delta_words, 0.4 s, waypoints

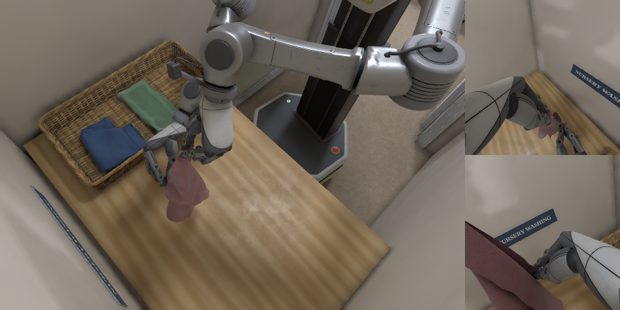R -127 819 347, 11 51 -85, -99 -1 -14, 0, tips 17 42 136, 27 54 136, 6 51 136, -11 51 132. L -55 648 341, -49 87 6, -41 -29 87, 0, tips 17 -40 136, 24 -54 135, 6 -52 136, -11 -51 131. Base. Camera 1089, 5 89 46, 100 -6 0

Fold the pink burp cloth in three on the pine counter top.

R left 5 up 5 away 11 tipaway 4 ccw 3 tipleft 2 open 1t503524491i496488495m499494497r500500500 L right 6 near 2 tipnear 2 cw 6 tipright 1t503477492i498512495m500506496r500499500 B500500500
